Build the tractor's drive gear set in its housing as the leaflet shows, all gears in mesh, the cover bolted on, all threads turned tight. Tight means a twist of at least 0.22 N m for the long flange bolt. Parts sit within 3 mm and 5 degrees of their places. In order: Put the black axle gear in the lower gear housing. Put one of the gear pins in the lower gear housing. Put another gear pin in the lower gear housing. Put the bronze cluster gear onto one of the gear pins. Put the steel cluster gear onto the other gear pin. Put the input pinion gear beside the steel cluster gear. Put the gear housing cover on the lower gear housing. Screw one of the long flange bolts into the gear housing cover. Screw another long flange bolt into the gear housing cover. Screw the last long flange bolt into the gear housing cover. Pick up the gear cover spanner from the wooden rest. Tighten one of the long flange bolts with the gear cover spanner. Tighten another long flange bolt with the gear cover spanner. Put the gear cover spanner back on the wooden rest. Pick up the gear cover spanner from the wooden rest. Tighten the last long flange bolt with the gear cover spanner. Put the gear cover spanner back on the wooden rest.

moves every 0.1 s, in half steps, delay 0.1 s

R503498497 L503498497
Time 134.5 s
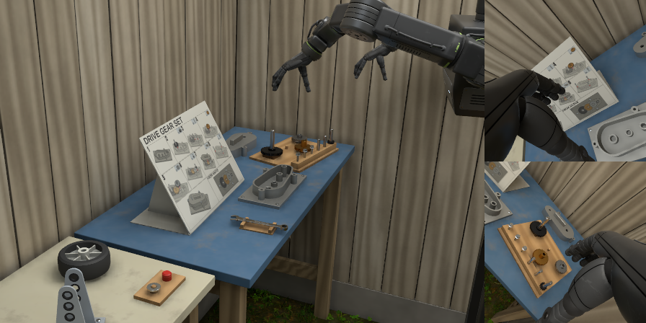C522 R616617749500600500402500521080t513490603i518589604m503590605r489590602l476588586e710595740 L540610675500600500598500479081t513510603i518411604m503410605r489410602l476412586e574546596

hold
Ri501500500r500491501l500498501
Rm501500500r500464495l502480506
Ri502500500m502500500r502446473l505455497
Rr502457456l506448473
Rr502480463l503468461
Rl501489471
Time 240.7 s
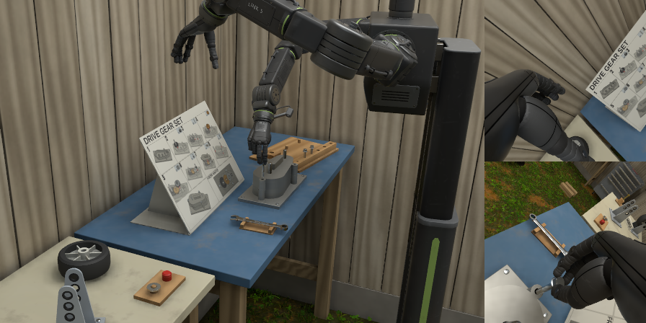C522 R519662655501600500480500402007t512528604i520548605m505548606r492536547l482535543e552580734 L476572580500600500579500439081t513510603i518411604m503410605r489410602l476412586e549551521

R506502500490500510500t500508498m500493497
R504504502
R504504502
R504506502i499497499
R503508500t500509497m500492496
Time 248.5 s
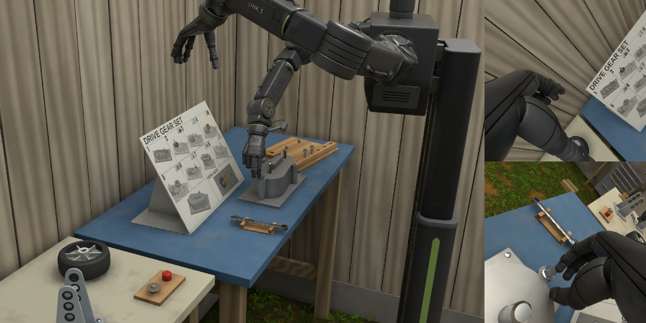C522 R515673656500600500480500402016t512525605i520555605m505554605r492533555l482532549e552589730 L476572580500600500579500439081t513510603i518411604m503410605r489410602l476412586e549552521

R555498476m500501500e489474494
R562498494e498476507
R558498509t506502500
R533498524t507506499e519500526
R504500534t502502499e523510528
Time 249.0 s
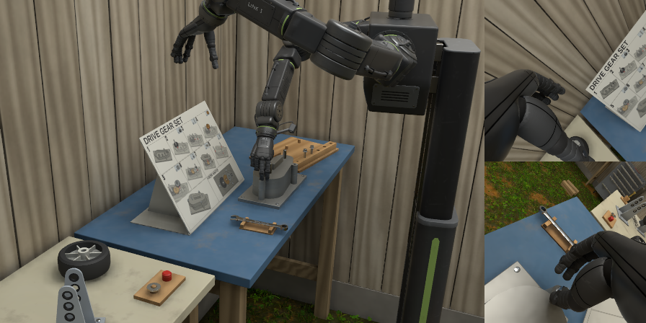C522 R521673652499600500480500402020t510521605i520554605m505554605r492533555l482533550e550585730 L476572580500600500579500439081t513510603i518411604m503410605r489410602l476412586e549552521

R473500533
R452500525
R443500509
R451502494m499494499
R471500481m499496499
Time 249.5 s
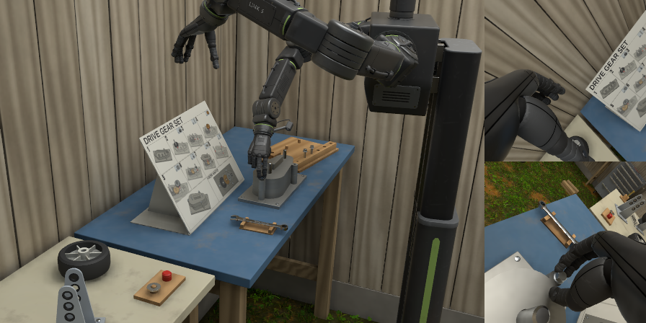C522 R519673657500600500480500402019t513525604i521557606m506557606r492533555l482533550e553587732 L476571580500600500579500439081t513510603i518411604m503410605r489410602l476412586e549552521

R501500469m500499500
R532498470e482482481
R555498476e488474492
R562498494e498476507
R558498509t504503500
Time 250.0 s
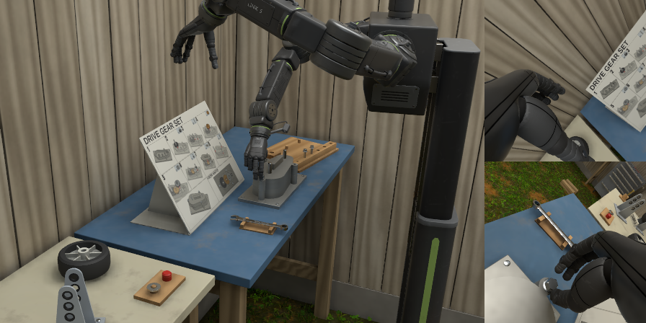C522 R518674653499600500480500402019t509522604i520554605m505554605r492533555l482533550e550586729 L476572580500600500579500439081t513510603i518411604m503410605r489410602l476412586e549552521

R533498524t505506500e519500526
R504500534t501502500e523510528
R473500533e516518515
R452500525e507518502
R443500509
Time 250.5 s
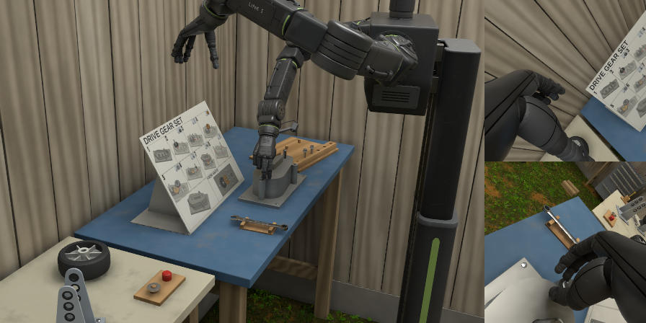C522 R523673656500600500480500402017t513525604i520554605m506556606r492533555l482533550e553586733 L476571580500600500579500439081t513510603i518411604m503410605r489410602l476412586e549552521

R448502494
R470500479m499495498
R501500469i499496499m500499499
R532498470i499499500
R556498475
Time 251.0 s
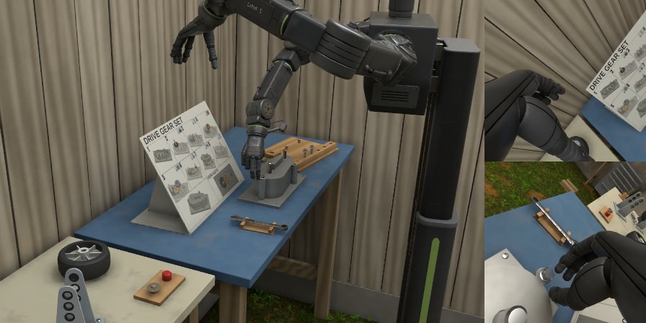C522 R515674655500600500480500402016t513525604i520554605m505553605r492533555l482533550e551588729 L475572581500600500579500439081t513510603i518411604m503410605r489410602l476412586e549551521

R562498494t500499500e512498519
R558498509m500500501
R533498524t506506500
R502498534t501502500
R472500534
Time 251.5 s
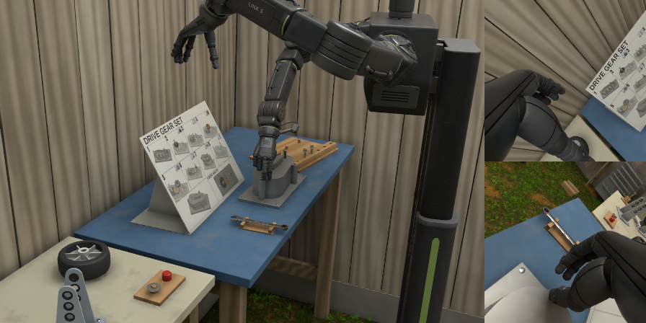C522 R524674654499600500480500402017t513524604i519554605m506554605r492533555l482533550e552587732 L476571580500600500579500439081t513510603i518411604m503410605r489410602l476412586e549552521

R451500527
R443502509
R448504497m498494498
R462500494m499496498
Ri500496499
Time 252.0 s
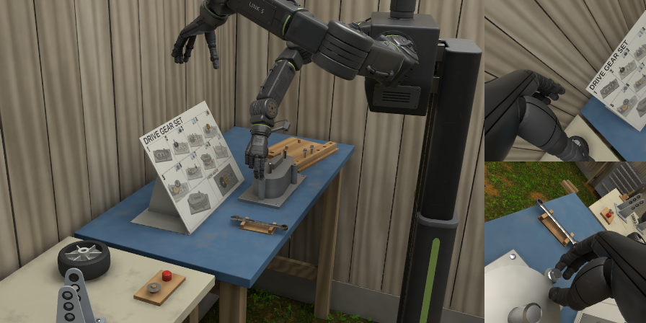C522 R516674657500600500480500402018t513525605i520557606m505555606r492533555l482533550e553589732 L476572580500600500579500439081t513510603i518411604m503410605r489410602l476412586e549552521

R494498497i500499500
Rm500501501
hold
hold
hold
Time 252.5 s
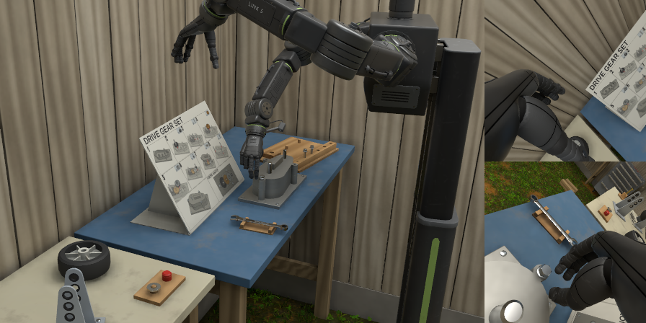C522 R513674656500600500480500402016t513525605i520554606m505554605r492533555l482533550e552589730 L476571580500600500579500439081t513510603i518411604m503410605r489410602l476412586e549552521

hold
hold
R504500502
hold
R503500503
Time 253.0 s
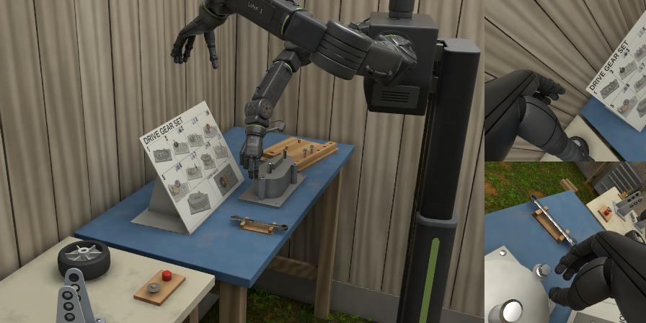C522 R513674656500600500480500402017t513525605i520554606m505555606r492533555l482533550e552589730 L476572580500600500579500439081t513510603i518411604m503410605r489410602l476412586e549552521

hold
hold
hold
R512496486
R522496474e485486484
R541496470e484478485
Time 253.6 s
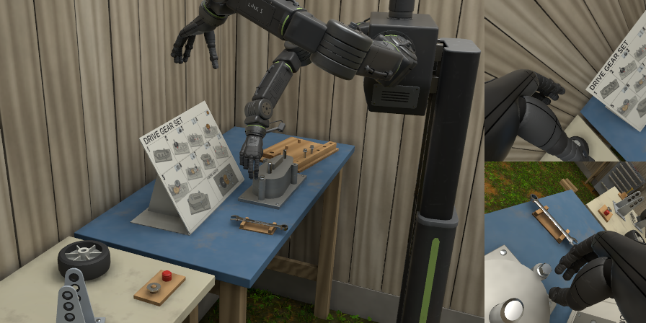C522 R513674656500600500480500402017t513525605i520554606m505555606r492533555l482533550e552589730 L476572580500600500579500439081t513510603i518411604m503410605r489410602l476412586e549552521

R556496475e488474492
R561498492e500478508
R558498509
R533498524t506506500e519500526
R504498534t502503500e523510528
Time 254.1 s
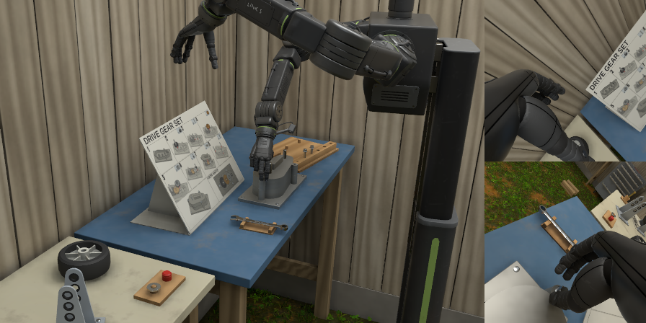C522 R521674652499600500480500402021t510521605i520554606m505555606r492533555l482533550e550585730 L476572580500600500579500439081t513510603i518411604m503410605r489410602l476412586e549552521

R473500533t500501500
R452500525
R444500511m500497499
R451502494m500495499
R471500481m500497499
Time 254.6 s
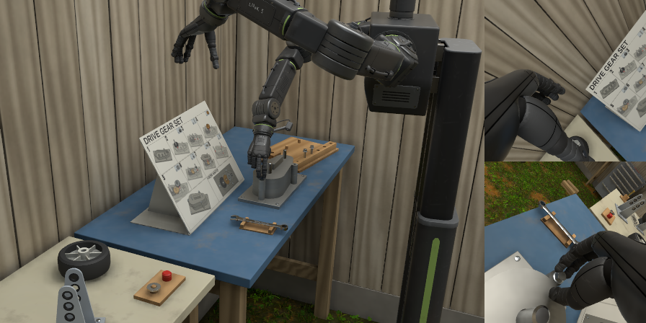C522 R518673657500600500480500402019t513525605i521557606m505556606r492533555l482533550e553588732 L476571580500600500579500439081t513510603i518411604m503410605r489410602l476412586e549552521

R501500469
R534498469m500500499e481484480
R555498474m500501500e486472491
R562498494
R558498509t505502500
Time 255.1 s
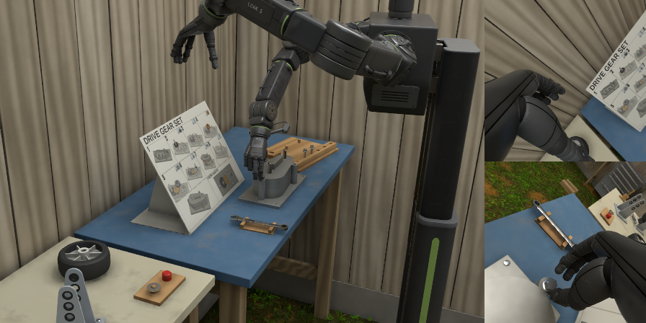C522 R517674652499600500480500402018t508523605i520554606m505554605r492533555l482533550e550587728 L476572580500600500579500439081t513510603i518411604m503410605r489410602l476412586e549552521

R534498525t508506499e519500526
R504498534t503503499e523510528
R473500533
R452500525t499499500
R443500509m500497499
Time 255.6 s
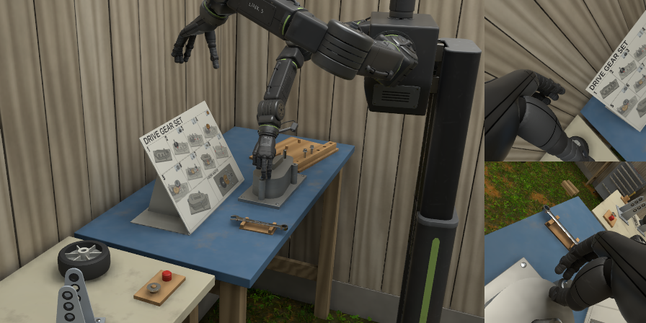C522 R522673656500600500480500402017t513525604i520554606m506557606r492533555l482533550e553586733 L476571580500600500579500439081t513510603i518411604m503410605r489410602l476412586e549552521

R451502494m499493499
R471500481m500496499
R501500469m500499500
R531498469m500501500e482482481
R555498474e488474492
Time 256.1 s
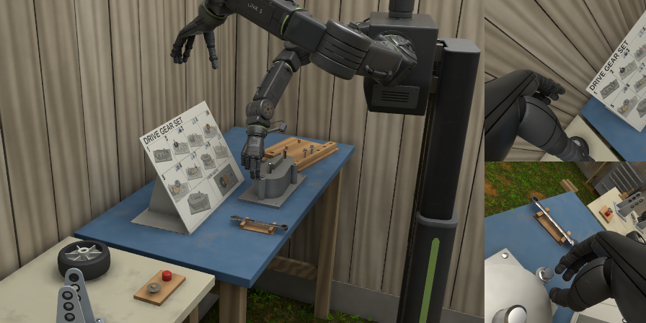C522 R514674655500600500480500402016t512524604i520554606m505553605r492533555l482533550e551589729 L476572581500600500579500439081t513510603i518411604m503410605r489410602l476412586e549552521

R562498494e498476507
R558498509t505502500
R534498525t508506500e519500526
R504498534e523510528
R473500533t500501500
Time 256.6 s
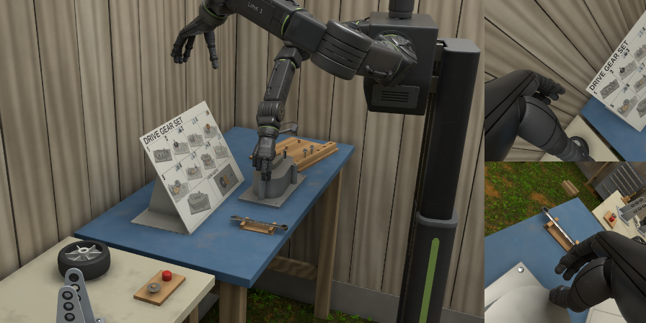C522 R523674653499600500480500402017t512524604i520554606m505554605r492533555l482533550e551585731 L476571580500600500579500439081t513510603i518411604m503410605r489410602l476412586e549552521

R452500525
R444500511
R451502494m499494498
R472500479m500497499
R503500468m500499500
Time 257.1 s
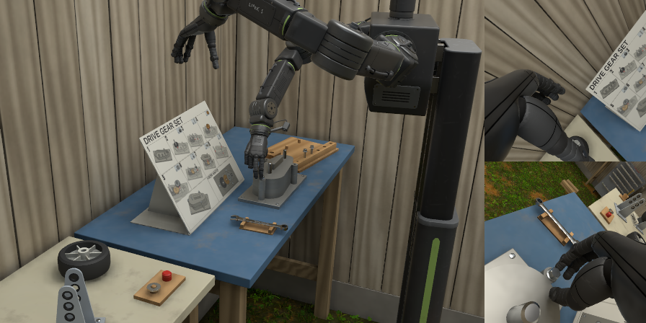C522 R516674657500600500480500402018t513525604i520557606m505555605r492533555l482533550e552589731 L476572580500600500579500439081t513510603i518411604m503410605r489410602l476412586e549552521

R532498470e482484481
R555498476e488474492
R561498495e498476507
R558498509t505502500
R535498522t508505500e519500526
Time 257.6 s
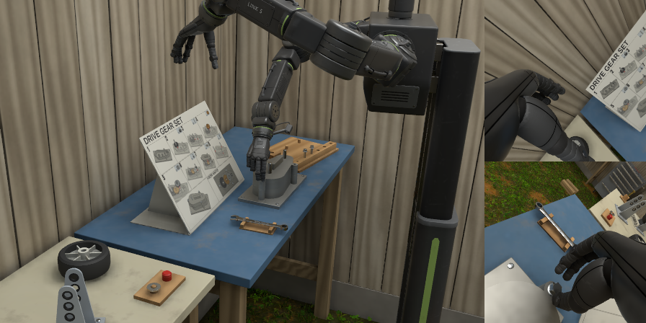C522 R520674652499600500480500402021t506520605i520554606m505554605r492533555l482533550e550586729 L476572580500600500579500439081t513510603i518411604m503410605r489410602l476412586e549552521

R504498534t503503500e523510528
R473500533t500501500
R452500525
R444500511
R449502495
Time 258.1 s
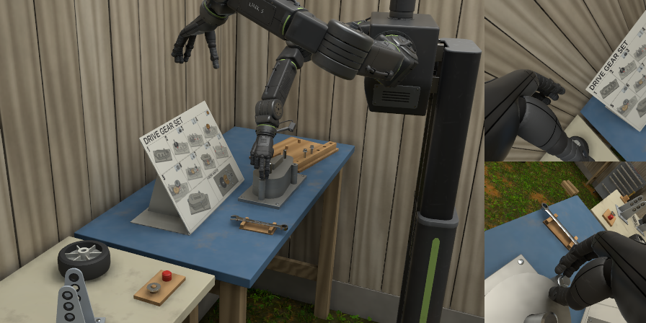C522 R520674657500600500480500402019t513525605i520554606m506559607r492533555l482533550e553587733 L476571580500600500579500439081t513510603i518411604m503410605r489410602l476412586e549552521

R471500481m500497499
R501500469m500499500
R532498467e482482481
R555498474m500501500e486472491
R562498494
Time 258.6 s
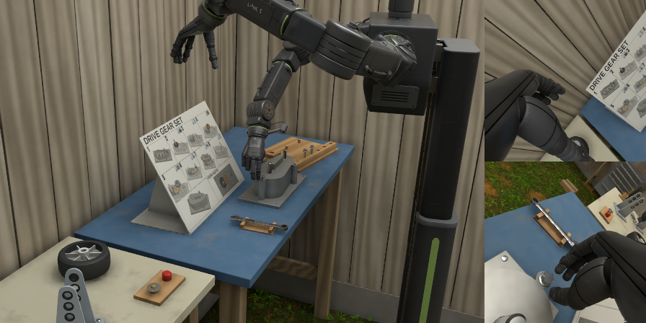C522 R516674653500600500480500402016t513525605i520554606m505554605r492533555l482533550e550588729 L476572581500600500579500439081t513510603i518411604m503410605r489410602l476412586e549552521

R558500509
R534498525t509505500e519500526
R504498534t504503500e523510528
R473500533t501501500
R452500525t499500500
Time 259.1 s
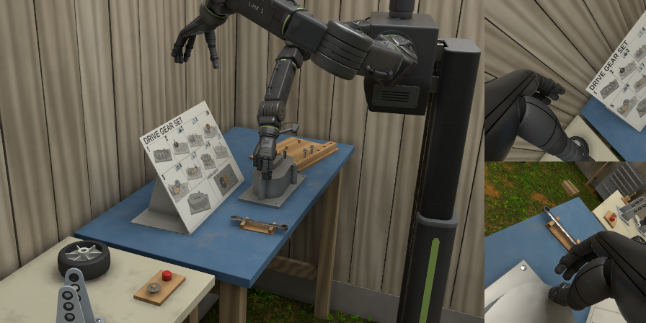C522 R523674655499600500480500402017t514524605i520554606m505554605r492533555l482533550e552586732 L476571580500600500579500439081t513510603i518411604m503410605r489410602l476412586e549552521

R444500511m500497499
R448502497m499494499
R463500493
Rm500499500
hold
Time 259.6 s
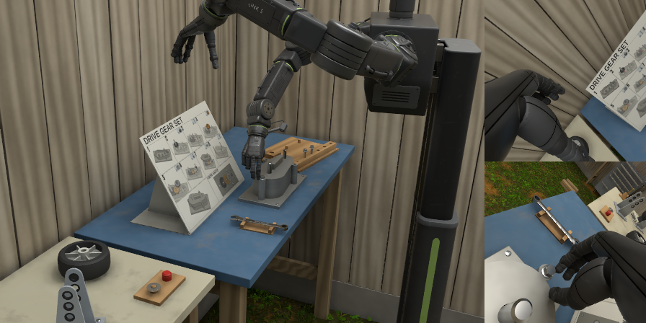C522 R514674656500600500480500402017t513525605i520554606m505554605r492533555l482533550e552589730 L476572580500600500579500439081t513510603i518411604m503410605r489410602l476412586e549552521

R501498499
hold
hold
R510498488
R521498475
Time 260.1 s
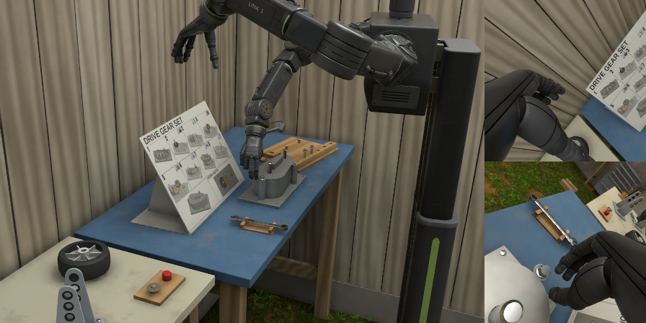C522 R513674656500600500480500402016t513525605i520554606m505554605r492533555l482533550e552589730 L476571580500600500579500439081t513510603i518411604m503410605r489410602l476412586e549552521

R539498472e485480487
R555498476e488474492
R561498495e498476507
R558498509
R536498524t509505500e519500526
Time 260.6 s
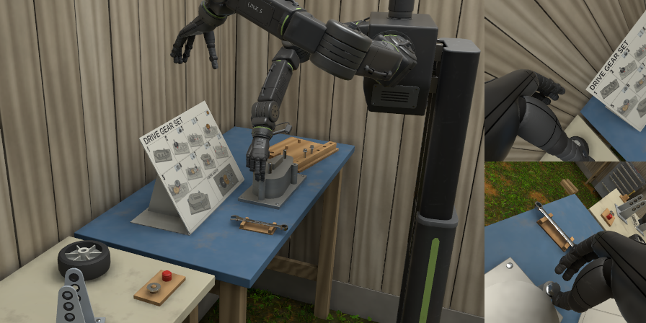C522 R518674652499600500480500402019t506522605i520554606m505554605r492533555l482533550e549586728 L476572580500600500579500439081t513510603i518411604m503410605r489410602l476412586e549552521

R507498534e523510528
R473500533t501501500
R452502525
R443500509t499500500
R451500494m499494498
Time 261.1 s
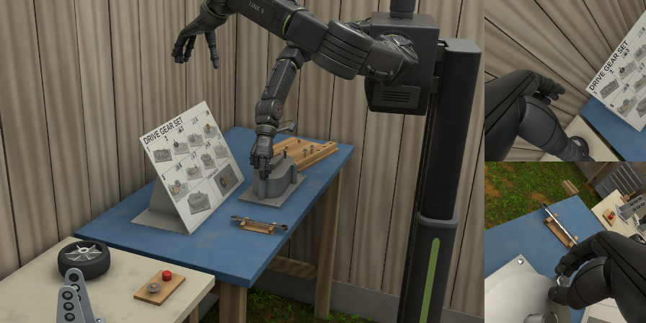C522 R520674657500600500480500402019t514525605i520554606m506559607r492533555l482533550e553587732 L476571580500600500579500439081t513510603i518411604m503410605r489410602l476412586e549552521

R472500479i499496499
R503500468m500499500
R534498469m500501501
R555498476
R561498495m500501500e511494517
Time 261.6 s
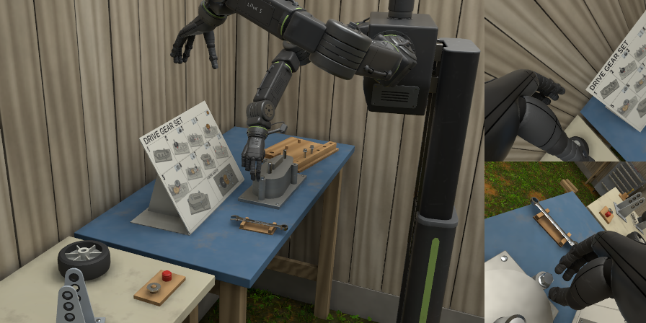C522 R516674653500600500480500402016t513524605i520554605m505554605r492533555l482533550e550588728 L476572581500600500579500439081t513510603i518411604m503410605r489410602l476412586e549552521

R556500510e520502528
R533498524t508506499
R504498534t503503499
R472500532t500501500
R450500525
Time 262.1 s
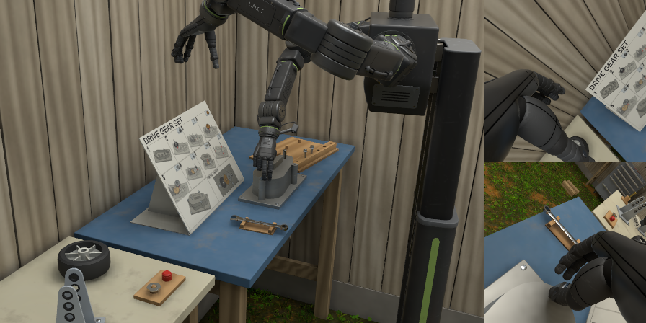C522 R523674655499600500480500402016t514525604i520554605m505555605r492533555l482533550e553587732 L476571580500600500579500439081t513510603i518411604m503410605r489410602l476412586e549552521

R443500509m500497499
R451502494m499494499
R472500479
R503498468m500499500e478496471
R534498469e481482480
